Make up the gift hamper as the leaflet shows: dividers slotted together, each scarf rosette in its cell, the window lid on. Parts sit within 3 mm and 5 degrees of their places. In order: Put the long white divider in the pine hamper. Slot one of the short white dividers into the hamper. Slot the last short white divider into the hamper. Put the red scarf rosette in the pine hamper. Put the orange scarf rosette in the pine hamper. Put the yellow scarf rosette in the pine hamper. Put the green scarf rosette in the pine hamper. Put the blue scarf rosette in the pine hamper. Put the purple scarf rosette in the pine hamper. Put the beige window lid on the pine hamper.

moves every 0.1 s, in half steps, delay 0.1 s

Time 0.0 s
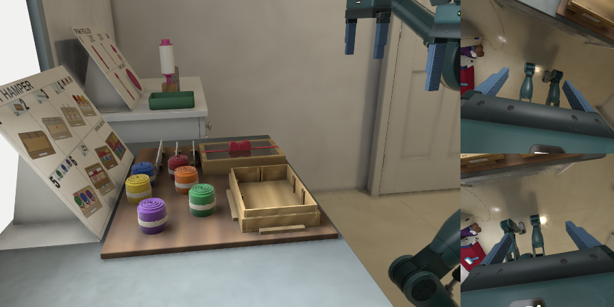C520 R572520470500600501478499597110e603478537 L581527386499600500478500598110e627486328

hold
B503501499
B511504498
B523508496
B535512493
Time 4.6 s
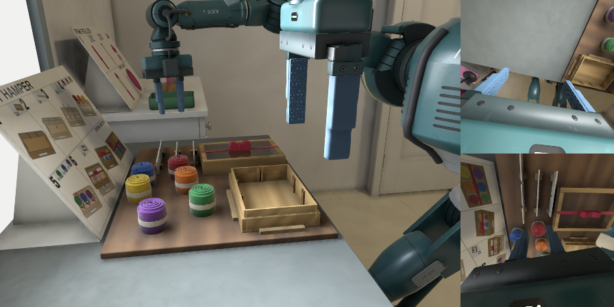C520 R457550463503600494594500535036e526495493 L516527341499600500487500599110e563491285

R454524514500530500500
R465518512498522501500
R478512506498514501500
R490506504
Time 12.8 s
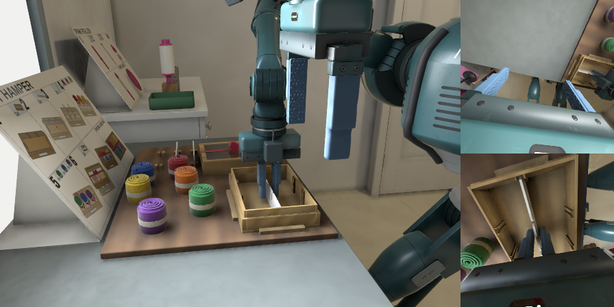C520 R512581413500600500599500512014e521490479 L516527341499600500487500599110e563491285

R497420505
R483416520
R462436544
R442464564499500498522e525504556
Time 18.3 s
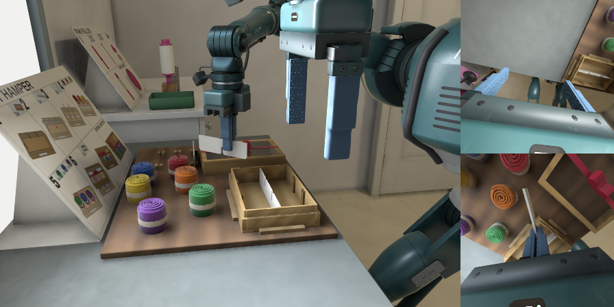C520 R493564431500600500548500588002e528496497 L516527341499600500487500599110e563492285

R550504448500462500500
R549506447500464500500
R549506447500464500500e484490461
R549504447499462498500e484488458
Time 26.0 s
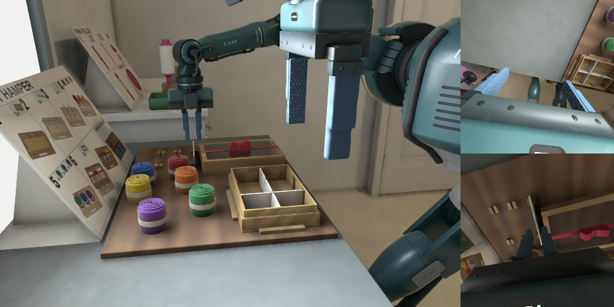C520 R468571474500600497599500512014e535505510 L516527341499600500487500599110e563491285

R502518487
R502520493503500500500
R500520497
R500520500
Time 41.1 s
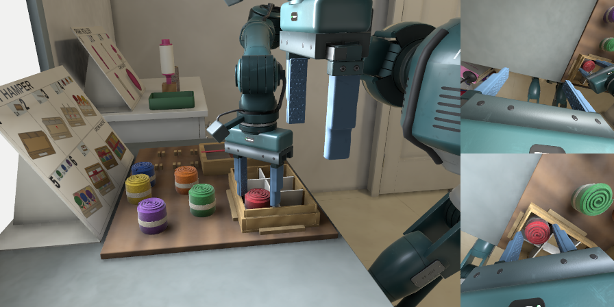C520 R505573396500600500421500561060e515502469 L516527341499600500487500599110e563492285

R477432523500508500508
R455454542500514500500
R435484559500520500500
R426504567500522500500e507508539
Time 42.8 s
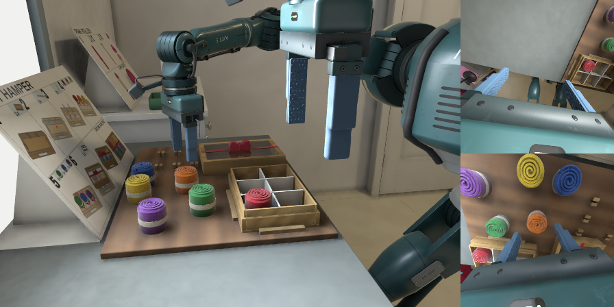C520 R469565430500600500451500587068e519504486 L516527341499600500487500599110e563492285

R499524498
R499536498
R499540498
R500536500
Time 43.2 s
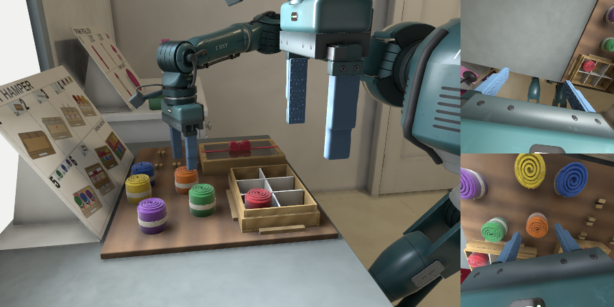C520 R468571430500600500450500587068e518506486 L516527341499600500487500599110e563492285

R500524500500500500475e500504500
R500514500
hold
R500502500
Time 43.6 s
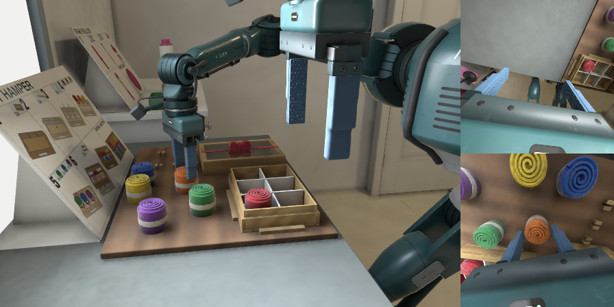C520 R468575430500600500450500587052e518508485 L516527341499600500487500599110e563492285

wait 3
R500500500500500500490
hold
hold
R501486502
R501466502
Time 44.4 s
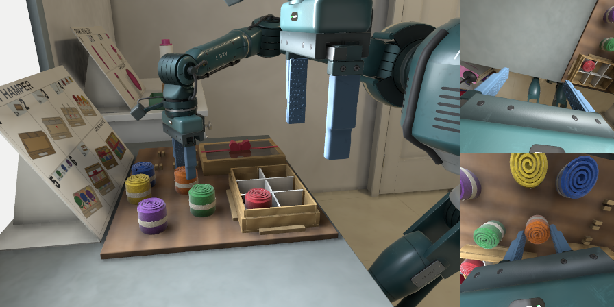C520 R469575430500600500450500587050e518508485 L516527341499600500487500599110e563492285

R500440500
R503424497500498500500
R524422487500492500500
R544432477500486500500
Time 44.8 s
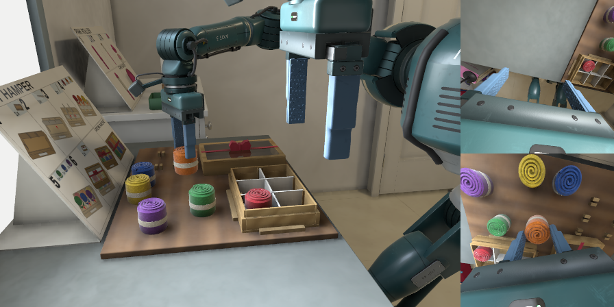C520 R469562429500600500449500586050e519503486 L516527341499600500487500599110e563492285

R566460466500480500500e514472509
R579492460500474500500e509480508
R587508456500472500500e505488503
R585510458499472498500e502494499
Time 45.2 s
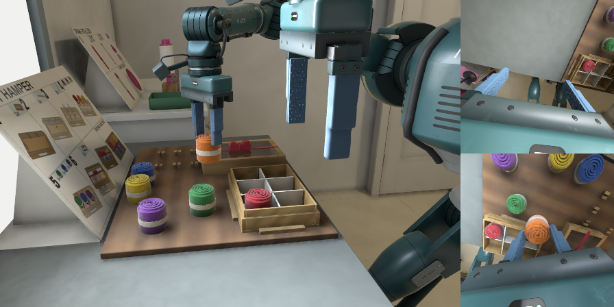C520 R484555422499600500436499577050e522497487 L516527341499600500487500599110e563491285

R581512462500474497500e499496493
R572510464500478500500
R551508474500484500500
R532504482499488498500
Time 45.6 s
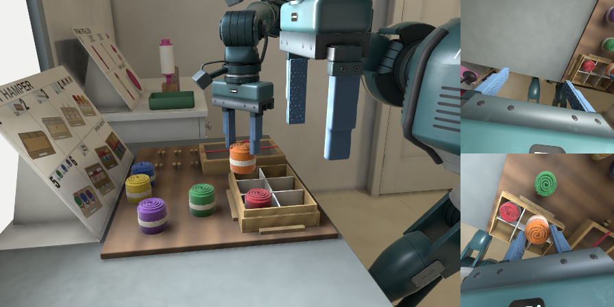C520 R500558414499600500423499564050e522496486 L516527341499600500487500599110e563492285

R515502492
hold
R500500500
hold
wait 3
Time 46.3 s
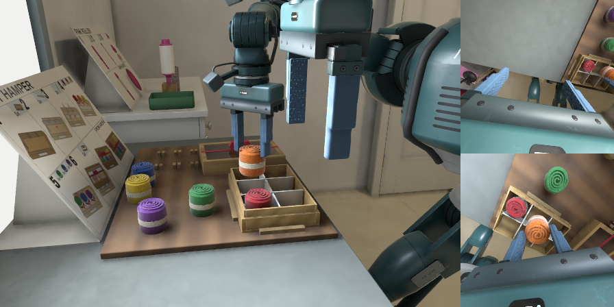C520 R503558412500600500421500561050e521496485 L516527341499600500487500599110e563491285

R502514499
R502532499
R500550500
R500558500
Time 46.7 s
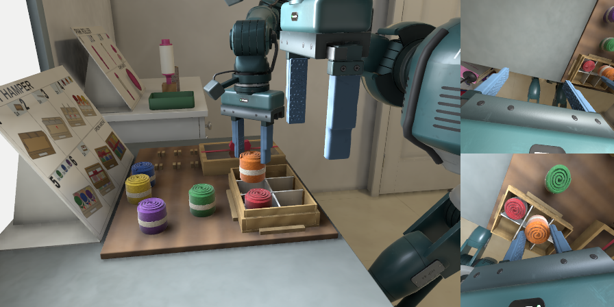C520 R503563412500600500421500561050e521498485 L516527341499600500487500599110e563491285

R500552500e492516494
R500540500
R500528500
R500518500
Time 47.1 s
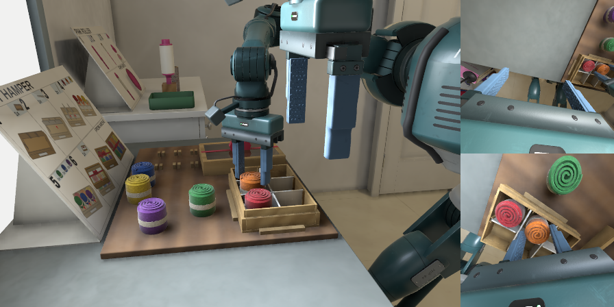C520 R504573412500600500421500561050e519502484 L516527341499600500487500599110e563491285

R500508500
R500504500500500500510
hold
hold
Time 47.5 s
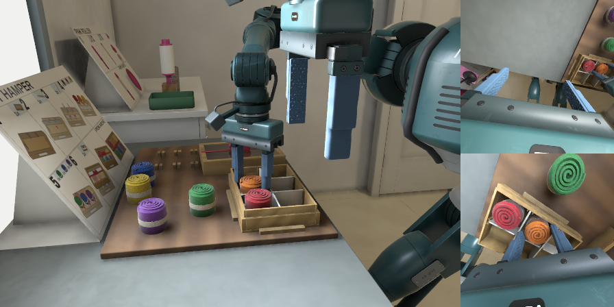C520 R503575412500600500421500561058e518503484 L516527341499600500487500599110e563491285

hold
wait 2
R500480500
R500456500501502502500
R490436501501508502500
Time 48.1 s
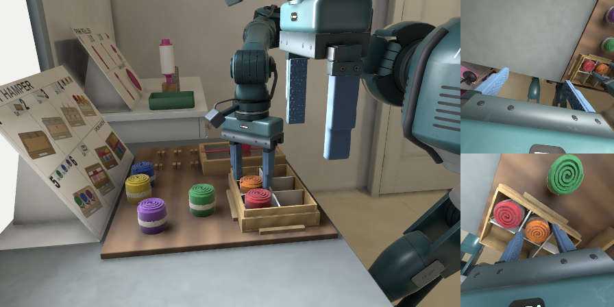C520 R503572412500600500421500561060e519502484 L516527341499600500487500599110e563491285

R479428503500516500509
R466452506502528499500
R456484507502536499500
R451504508500538500500e498498491
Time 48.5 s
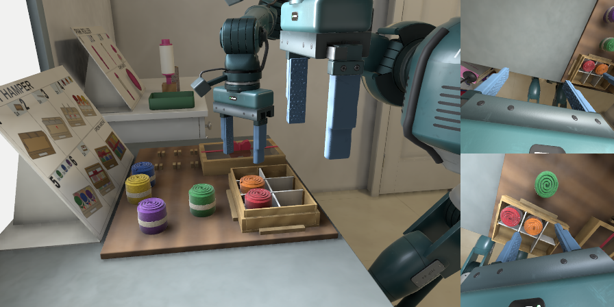C520 R498560413500600500432500573069e520497485 L516527341499600500487500599110e563491285

R451506508500538500500e498498491
R451504508500538500500e496502490
R451504508500540500500e495504488
R450504507500540500500
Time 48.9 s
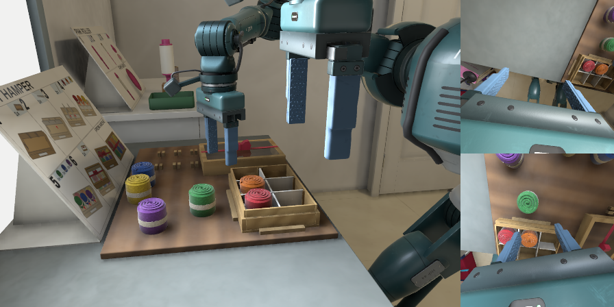C520 R487561415500600500455500590069e520498482 L516527341499600500487500599110e563491285

R450504507500538500500
R451506508500538500500
R453506510500538500500
R451504508500538500500
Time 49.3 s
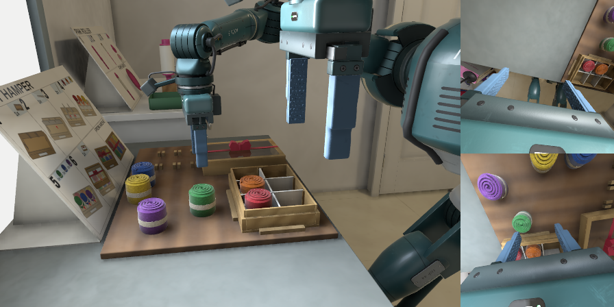C520 R477562416501600500484500599069e518499479 L516527341499600500487500599110e563492285

R451504505500538500500
R450506507501540502500
R451506508501540502500
R451504508498538501500
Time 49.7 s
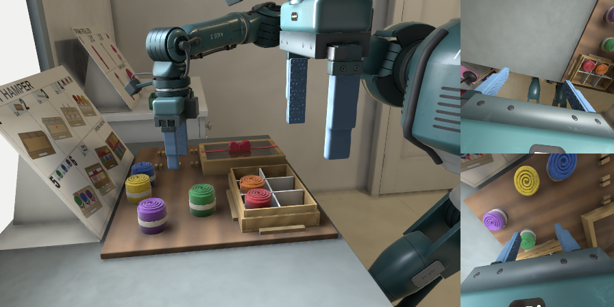C520 R466563418501600501513499599069e516501474 L516527341499600500487500599110e563492285

R451504508498538501500
R453506507500538500500
R453504507500538500500
R453504507500536500500
